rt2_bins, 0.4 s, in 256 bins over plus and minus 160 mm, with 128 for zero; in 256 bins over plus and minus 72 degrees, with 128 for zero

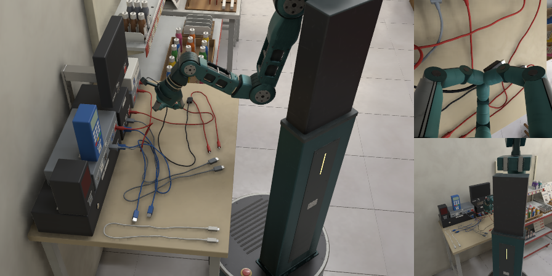R 335 298 102, 45 -11 -88, 12 -98 18, 1, tips 0 -5 137, 8 4 135, -10 6 136. Base. Camera -850 950 1220, 59 -42 -69, -57 -82 1

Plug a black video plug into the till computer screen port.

0 69 202 157 128 123 179 235 128 130 126 126 127 125 130 126 125 128 128 128
